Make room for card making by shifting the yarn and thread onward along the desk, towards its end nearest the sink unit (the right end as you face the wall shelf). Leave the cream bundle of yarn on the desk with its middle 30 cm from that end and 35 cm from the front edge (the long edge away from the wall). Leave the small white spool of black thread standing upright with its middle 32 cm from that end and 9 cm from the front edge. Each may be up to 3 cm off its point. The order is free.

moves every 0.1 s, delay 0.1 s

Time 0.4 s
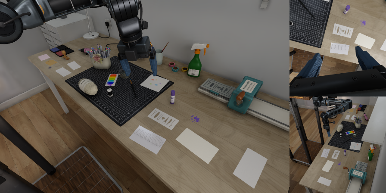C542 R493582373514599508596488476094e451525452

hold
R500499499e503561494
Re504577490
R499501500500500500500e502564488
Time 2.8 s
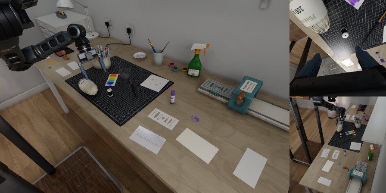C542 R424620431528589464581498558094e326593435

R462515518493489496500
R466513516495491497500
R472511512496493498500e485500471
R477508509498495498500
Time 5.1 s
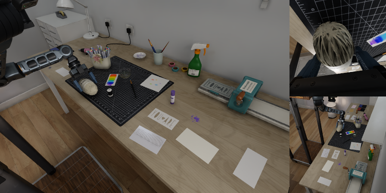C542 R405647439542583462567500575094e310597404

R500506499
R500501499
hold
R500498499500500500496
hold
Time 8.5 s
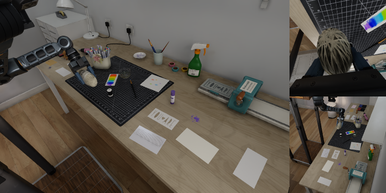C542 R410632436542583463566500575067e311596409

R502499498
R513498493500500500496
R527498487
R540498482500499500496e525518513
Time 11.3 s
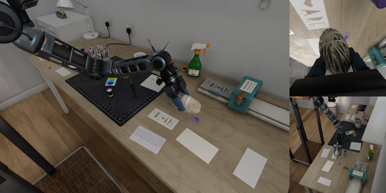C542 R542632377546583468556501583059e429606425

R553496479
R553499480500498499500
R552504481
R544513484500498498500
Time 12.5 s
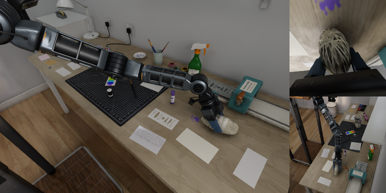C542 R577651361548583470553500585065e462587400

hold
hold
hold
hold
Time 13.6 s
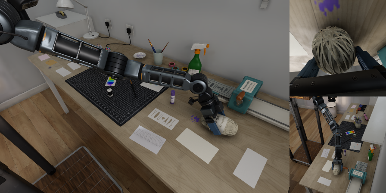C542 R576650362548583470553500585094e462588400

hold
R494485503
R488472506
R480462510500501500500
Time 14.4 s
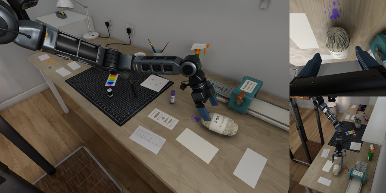C542 R563632369543585470558500582094e454590415

R445494520509512511500
R444499521509513511500
R444500521510514511496
R444501521510514511500
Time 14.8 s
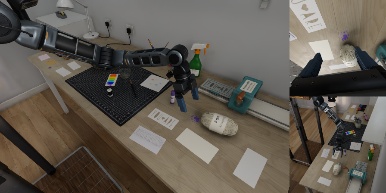C542 R541630378526593475571499571086e446592426

R444501521511513511496
R444501522512513510500
R445500522512513509496
R445500522512513509500
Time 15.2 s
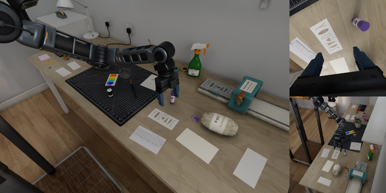C542 R518631387510599488583499556078e437594435

R445499523512513508496e477496522
R446499523513513508500e479482532
R446499523513513507496e483465541
R446499523513513507500e486455542
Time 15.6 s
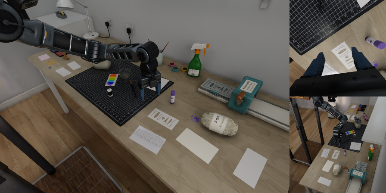C542 R496631397499600505592499540070e427591445

R445499524514513506496e483460536
R446499524514513505500e484460531
R446500524514513505496e484465526
R447500524514513505500e481473521
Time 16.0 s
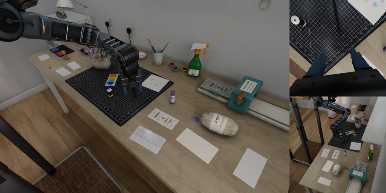C542 R474631407496597525598498522062e420575460

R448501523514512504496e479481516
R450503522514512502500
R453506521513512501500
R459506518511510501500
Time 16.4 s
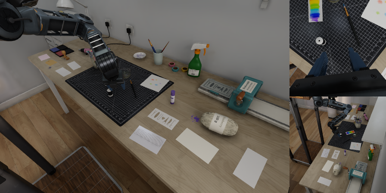C542 R453632417500590544600499504058e411565468

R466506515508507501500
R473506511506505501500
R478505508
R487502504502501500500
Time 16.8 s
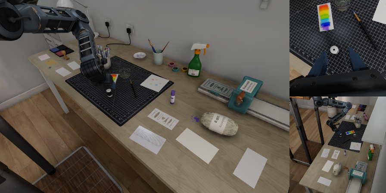C542 R440635424504584554600499493058e405561471

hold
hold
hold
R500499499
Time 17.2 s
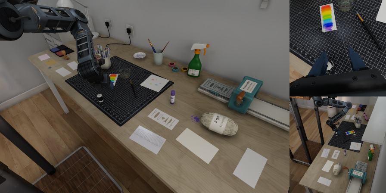C542 R438636424505584555600499493058e403560472

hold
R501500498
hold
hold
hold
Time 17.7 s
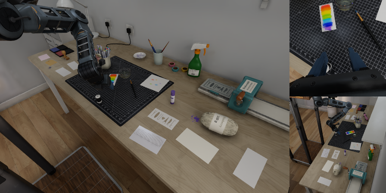C542 R438636424504584555600499493058e403561472

R489500495498497500500
R478501491497494501500
R471503488496492501500e482511499
R471506487495491500500e480511499
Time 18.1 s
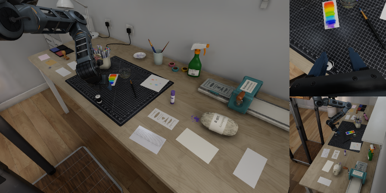C542 R434637423502585553600500497058e400563472

R478514490496493500500
R486522494498496500500
R493525497
R497523498
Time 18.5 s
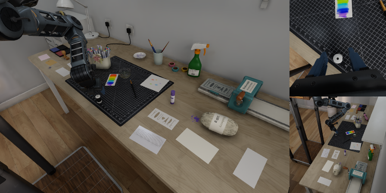C542 R425643419497588548600500507058e394568471

R500518498
R500513499
R500506499
R500501499
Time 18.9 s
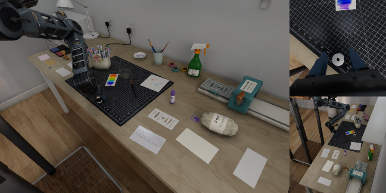C542 R424652419497588548600500507058e393572469

hold
R500499499500500500496
hold
hold
R500498500500500500496
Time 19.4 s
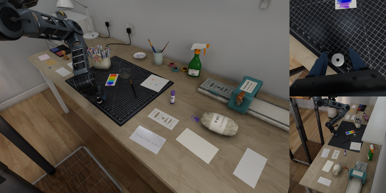C542 R424652419497588548600500507055e393572469

R499498500500500500496
R499499499500500500496
R500499499500500500496
R500499499500500500496
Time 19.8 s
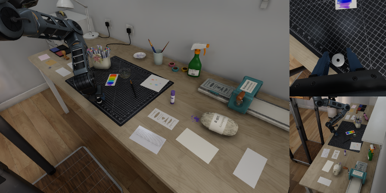C542 R424652419497588548600500507047e393572469

R500498499500500500496
R500498499500500500496
R500499499500500500496
R499499500501500500496
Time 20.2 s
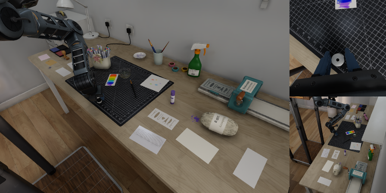C542 R424652419497588548600500507039e393572469

R499499499501500500496
R500498499500500500496
R500498499500500500496
R500499500500500500496
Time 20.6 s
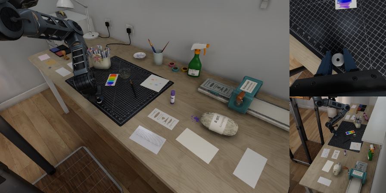C542 R424652419497588548600500507031e393572469

R500499499500500500496
R500499499500500500496
hold
R499499499500500500496
hold
R500499499500500500505
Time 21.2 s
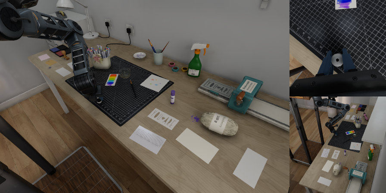C542 R424652419497588548600500507027e393572469

hold
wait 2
R500489500
R502478499
R507468498
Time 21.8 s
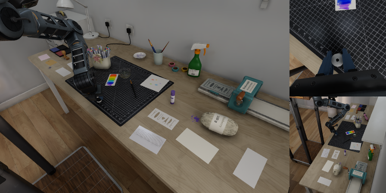C542 R424650419497588548600500507027e393572469

R513465496e512491502
R518468495
R519476495
R513486496
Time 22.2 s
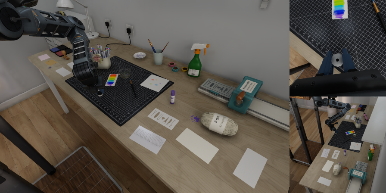C542 R430637417496588548600500507027e397568470

hold
hold
R499499500
hold
hold
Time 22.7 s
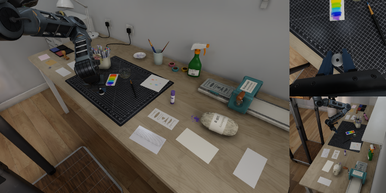C542 R432635417496588548600500507027e400568470

R510499489500502500500
R522499479500506500500
R531498471501511500500e547511483
R536498467500516500500e553505480
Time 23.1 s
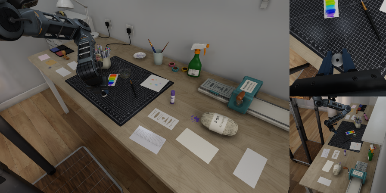C542 R438635411499588548600501501027e406571467

R538498464500518500500e556500477
R539499463500519499500e562487476
R539499463500519499500e559484474
R539498464500519500500e549488473
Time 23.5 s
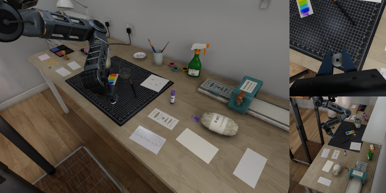C542 R454635396512587547597500475027e430571457

R539498463499519500500e540492473
R539498463499519499500e536491473
R538499463500519499500e534490473
R538498463500519500500
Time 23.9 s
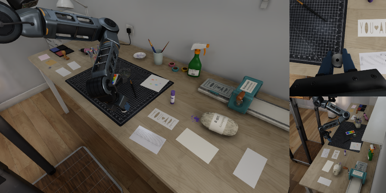C542 R471634380524587542586500450027e448566445

R538498463500519500500
R539498463499519499500
R538498462499519499500
R538498462499519500500
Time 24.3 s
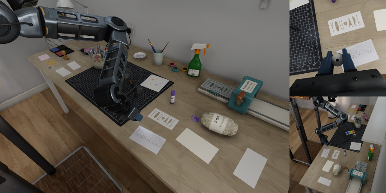C542 R487634364535587534570501428027e461562433

R538498463500519500500e521486474
R538498463500519499500e519485475
R537498462499519499500e516488476
R537498463499519500500e514490476
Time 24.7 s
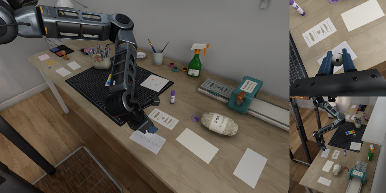C542 R503634348542587524547501412027e469557421

R537499463500519500500e513491476
R537500463500519499500e512491476
R536505463499519499500
R533512466499517500500
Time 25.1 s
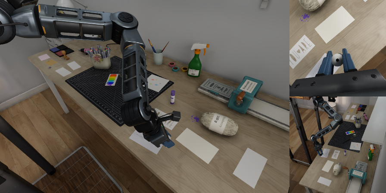C542 R518635332547587511521501402027e475553410

R526521473499513500500
R519527481499508499500
R510528490500504499500
R504526496
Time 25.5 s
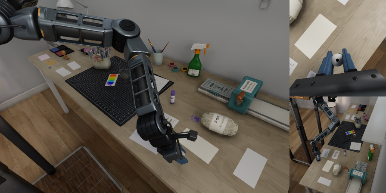C542 R529644321548588503505500400027e477556400

R501520500
R499514500500500500531
R499506501e500502498
Re501499498
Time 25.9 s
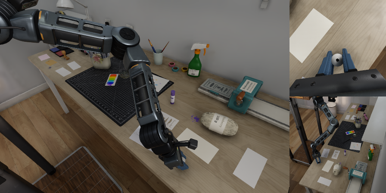C542 R529653320548587503504501400027e476562396

hold
hold
R499499500
hold
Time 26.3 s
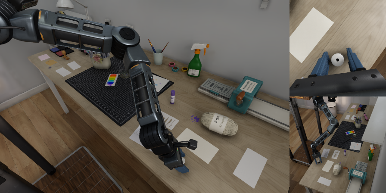C542 R529653321548587503504501400053e476562396

hold
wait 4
R498497500
hold
hold
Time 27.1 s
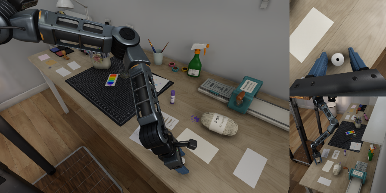C542 R529653321548587503504501400058e476562396

hold
R494485500500500500536
R488471499
R484458499
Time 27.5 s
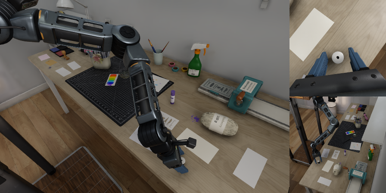C542 R528649321548587503504501400058e476561397

R482453499e504473513
R482452500e504471511
R483457499e503475509
R486463499e502480507
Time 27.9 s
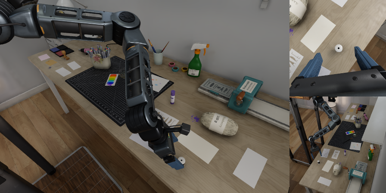C542 R521631320549587502504500400093e478551402

R488470499e501485506
R493481499e501489502
hold
hold
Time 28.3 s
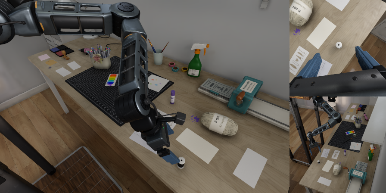C542 R517621320548587502504500400094e479544404

hold
hold
hold
hold
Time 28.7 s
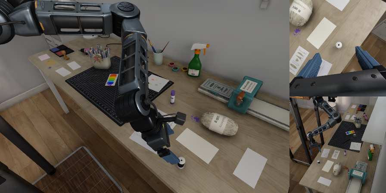C542 R517621320548588503504501400094e479543404

hold
hold
hold
hold
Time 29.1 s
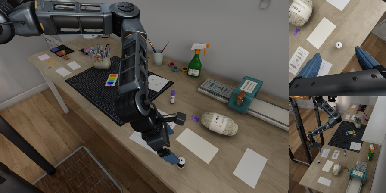C542 R517621320548588503504501400094e479543404

done
